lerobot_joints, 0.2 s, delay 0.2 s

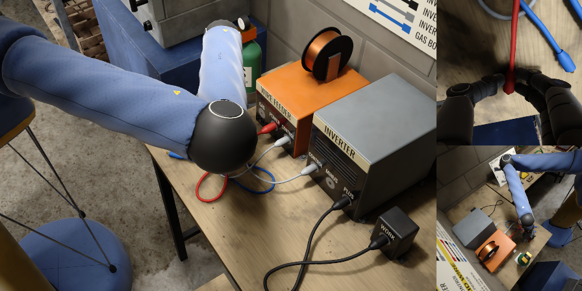R joints 63 84 -80 124 -69 -8 -12, 509 -489 26, 6 14 -99, -76 65 5, 15, tips 0 -19 176, 15 18 178, -15 20 178. Torso joints 777. Base. Camera -212 -1103 1011, 51 42 -75, 59 -80 -6
{"j1.pos": 62.8, "j2.pos": 83.8, "j3.pos": -80.3, "j4.pos": 124.2, "j5.pos": -69.4, "j6.pos": -8.1, "j7.pos": -11.7, "grip.pos": 10, "thumb_x.pos": 0.0, "thumb_y.pos": -18.9, "thumb_z.pos": 176.4, "index_x.pos": 15.2, "index_y.pos": 18.1, "index_z.pos": 177.9, "middle_x.pos": -15.2, "middle_y.pos": 20.0, "middle_z.pos": 178.3, "t1.pos": 776.6, "forward.pos": 0.0, "left.pos": 0.0, "turn_left.pos": 0.0}

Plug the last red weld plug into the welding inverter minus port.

{"j1.pos": 63.9, "j2.pos": 84.3, "j3.pos": -78.9, "j4.pos": 125.2, "j5.pos": -71.4, "j6.pos": -6.9, "j7.pos": -10.1, "grip.pos": 0, "thumb_x.pos": 0.0, "thumb_y.pos": -0.8, "thumb_z.pos": 169.4, "index_x.pos": 15.2, "index_y.pos": 5.1, "index_z.pos": 172.8, "middle_x.pos": -15.2, "middle_y.pos": 4.0, "middle_z.pos": 173.3, "t1.pos": 776.7, "forward.pos": 0.0, "left.pos": 0.0, "turn_left.pos": 0.0}
